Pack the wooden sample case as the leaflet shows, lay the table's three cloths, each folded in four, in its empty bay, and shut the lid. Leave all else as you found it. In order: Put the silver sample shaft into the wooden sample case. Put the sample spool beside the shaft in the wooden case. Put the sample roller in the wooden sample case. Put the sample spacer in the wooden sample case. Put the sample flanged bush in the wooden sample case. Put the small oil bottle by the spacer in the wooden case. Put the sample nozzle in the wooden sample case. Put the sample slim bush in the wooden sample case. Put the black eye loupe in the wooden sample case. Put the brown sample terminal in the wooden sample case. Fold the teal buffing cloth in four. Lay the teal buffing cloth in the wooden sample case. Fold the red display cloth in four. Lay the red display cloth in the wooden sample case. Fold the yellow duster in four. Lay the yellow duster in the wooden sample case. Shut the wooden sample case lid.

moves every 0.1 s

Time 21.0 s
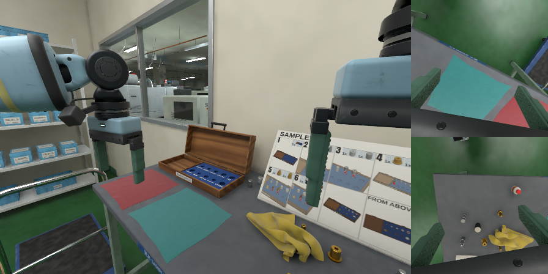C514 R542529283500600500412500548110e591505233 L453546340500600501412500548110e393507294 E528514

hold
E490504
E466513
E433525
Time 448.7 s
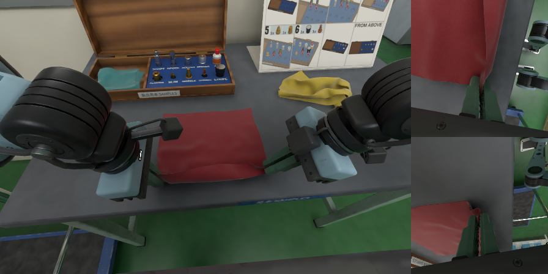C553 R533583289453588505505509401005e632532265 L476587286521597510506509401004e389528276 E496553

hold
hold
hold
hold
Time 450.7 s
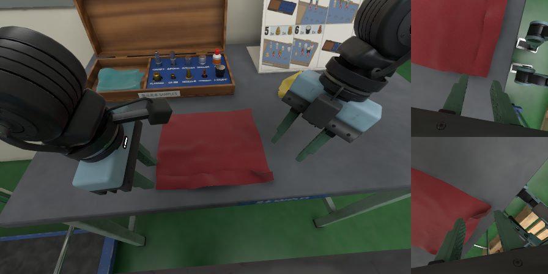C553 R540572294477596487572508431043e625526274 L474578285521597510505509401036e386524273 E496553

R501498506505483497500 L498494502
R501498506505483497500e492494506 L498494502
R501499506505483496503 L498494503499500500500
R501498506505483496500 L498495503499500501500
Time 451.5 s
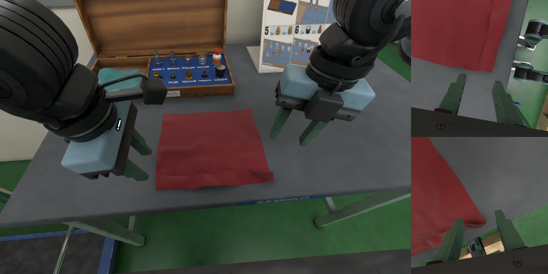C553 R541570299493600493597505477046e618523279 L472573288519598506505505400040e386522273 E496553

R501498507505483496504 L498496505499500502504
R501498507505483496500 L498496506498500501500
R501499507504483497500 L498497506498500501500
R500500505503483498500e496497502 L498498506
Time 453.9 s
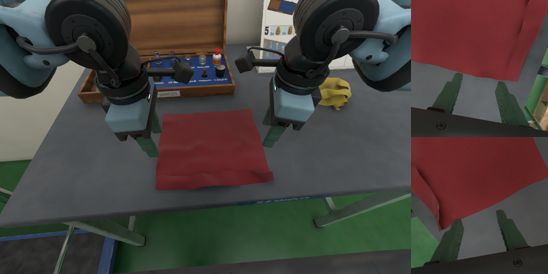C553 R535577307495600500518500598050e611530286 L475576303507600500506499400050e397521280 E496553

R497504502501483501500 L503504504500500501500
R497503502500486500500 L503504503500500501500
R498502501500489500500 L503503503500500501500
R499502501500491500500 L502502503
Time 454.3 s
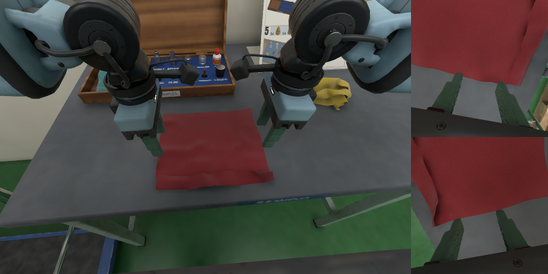C553 R534578308495600500500500600050e610531287 L476578304506600500506499400050e399522282 E496553

R499501500500494500500 L501501502
R499500500500497500500
hold
hold
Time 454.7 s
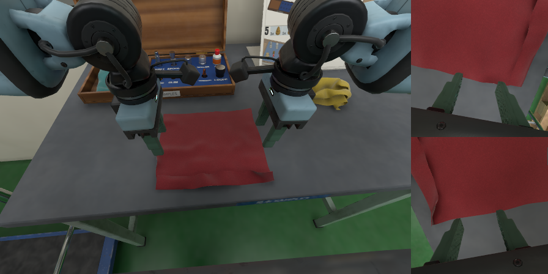C553 R533578308495600500493500600050e610532287 L476578304506600500506499400050e400522282 E496553

R499501498500500501496 L502501498500500499496
R497503495500500503487 L504502496500500498487
R494504491499501505500e505502497 L507504493500500496500
R492504488498501506486e505503497 L509505490500500494486
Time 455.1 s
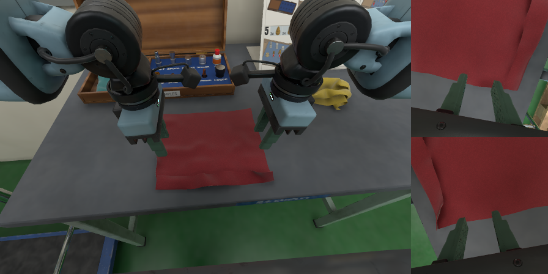C553 R532579305489599499494501600030e611533287 L478579302510600500506499400030e399523282 E496553

R490506485498500507500e505506497 L511506487499499492500
R488508483498500509490e507510496 L513508486499499491490
R489511483498501509500e508510495 L513511487499500492500
R492514486498501507500 L510514488499500493500
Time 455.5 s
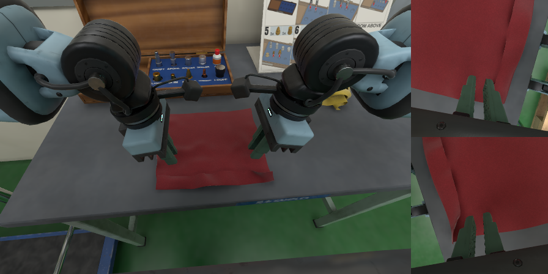C553 R527583298478597496495503600013e613536285 L483583297521598499506497400013e397527281 E496553

R495516491499500504500 L506516492
R498516495 L502516496
R500513498 L500513498
R500509499 L500509498
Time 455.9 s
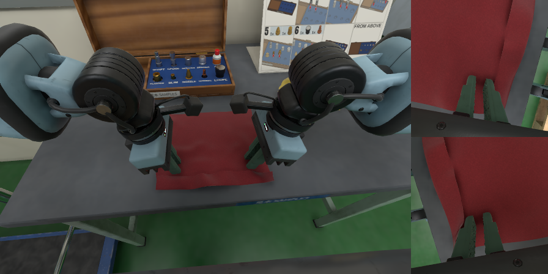C553 R526590296476597496494503600013e615540285 L484589295523597498506497400013e396532282 E496553

R500505499
hold
L500503500
hold
R501503499499500500508 L500503499499500500508
R501503498 L500503498
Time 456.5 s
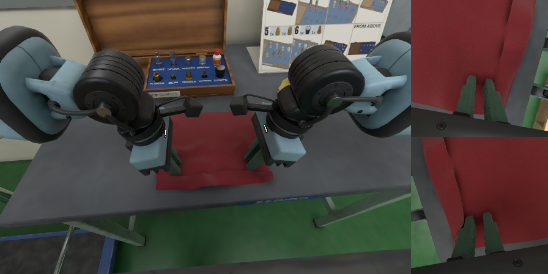C553 R526590296475597496495503600013e615541285 L484590295524597499506497400018e396532282 E496553

R501502496499500500516 L500503497500500500511
R500503496 L500503495
R500503496499500499508 L500503495499500500508
R500502494 L500503495
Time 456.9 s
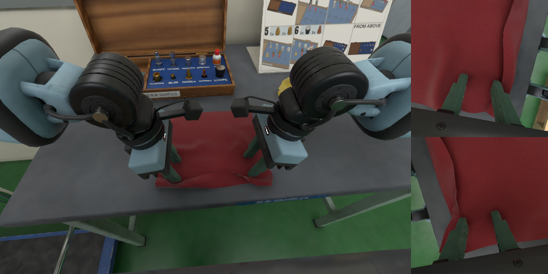C553 R526590295475597496495503600036e615541284 L484589293524597499506498400036e395532282 E496553

R501503495499500500508 L500503496499500500508
R501502495 L500503494
R501502495499500500508 L500503495499500500508
R500502495 L500503495
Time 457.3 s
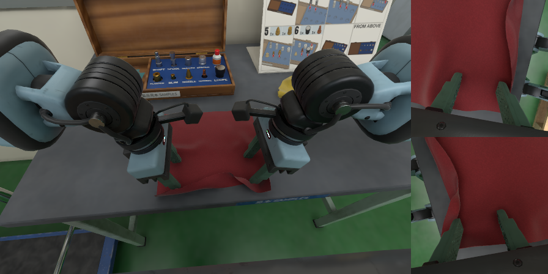C553 R526590292475597496495503600053e616541284 L484589291524597499506498400053e395532281 E496553

R500502495500500499508 L500503495499500501508
R500502495 L500503494
R500502495499500500508 L500503495499500500507
R500502495 L500502495
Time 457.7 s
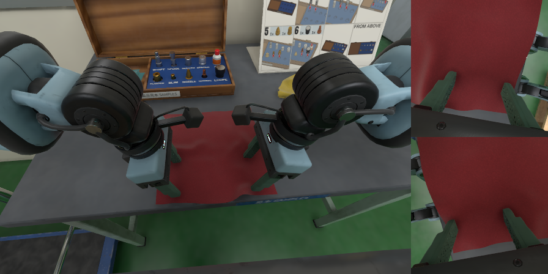C553 R526590290475597496495502600069e616541284 L485589289524597500506498400069e395532281 E496553

R501502495499500500508 L500503495498500500508e500499500
R501502495 L500502494e500498500
R500502495499500499508 L500503494498500501508e502499501
R500502495 L500503495
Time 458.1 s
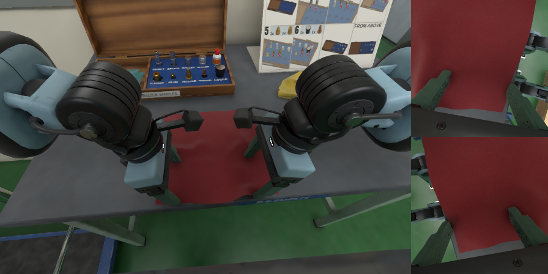C553 R526589288476597496495502600086e616540284 L485589287524597499506498400085e395530281 E496553

R500502495 L500503496499501500500
L500503496
hold
hold
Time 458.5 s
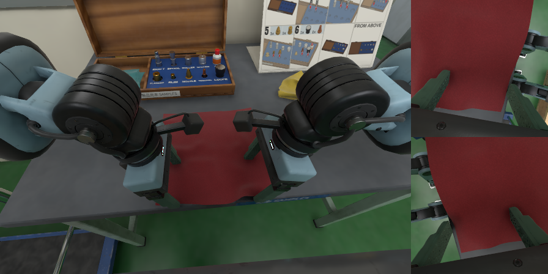C553 R526589287476597496495502600086e616540284 L485589286524597500506498400085e395530281 E496553

hold
R501499499499500500497 L500499499
R501495499499500500496 L500496499498500500496
R500489501 L500490500
R500486503500500500492e499489500 L499486502499500500493
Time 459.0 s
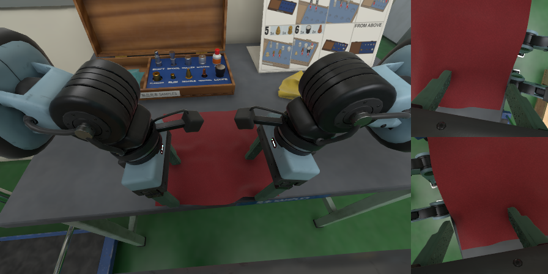C553 R527587287476597496495503600082e616539283 L485587286524597498506497400081e395529281 E496553

R501487508500500498500 L497487508500500502500
R503491515500500496491 L494491514500500505491
R505497522501499494500 L492496521500500506500
R506501527501499492491 L490500525500500507491
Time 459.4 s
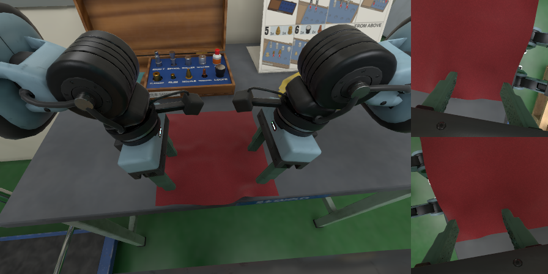C553 R528583293481598496494503600065e614536285 L482583291519598498506497400065e396527281 E496553

R506502529501500492500 L489502526500500508500
R505502528502500492494 L489503526500500508494e509494504
R505505524502500493500 L491506522501500507500
R504509519501500494500 L493509518501500505500
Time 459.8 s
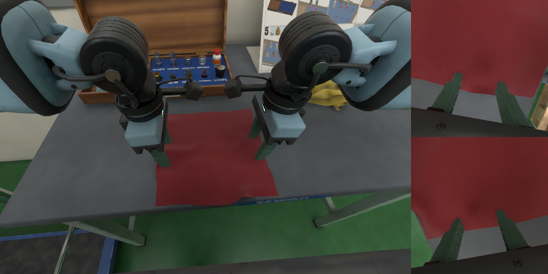C553 R530585305492600498494502600050e609535288 L478585302508600498506498400050e400525283 E496553

R503513511501500497500 L496513510500500503500
R501514505 L498514504
R501512501 L500512500
R500509500 L500508500
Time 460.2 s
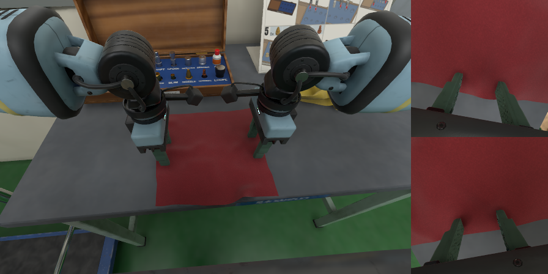C553 R531590308495600498494501600050e608537289 L477590305505600498506498400050e401528284 E496553

L500506500
R500505500
hold
L500505500499500500500
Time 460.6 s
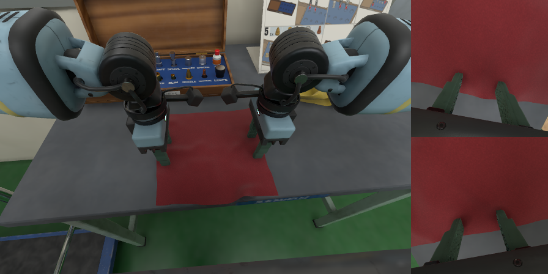C553 R531590308495600499494501600050e608538290 L477590305505600500506499400050e401528284 E496553

R500505500499500500490 L500505500499500500490
R500505500499500500490 L500505500499500500490
R500505500499500500490 L500505499498500500490
R500505499499500500490 L500505499498500500490
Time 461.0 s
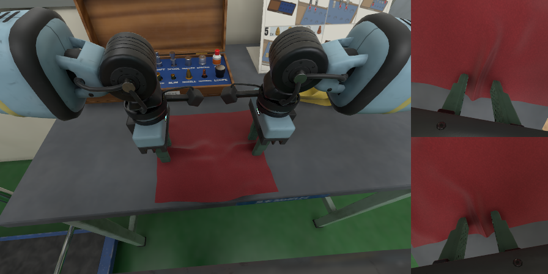C553 R531590308495600499494501600030e608538289 L477590305505600500507500400030e401528284 E496553

R500505499499500500490 L499505499498500500490
hold
R500505499499500500490 L500505499499500500490
R500505499499500500490 L500505499499500500490
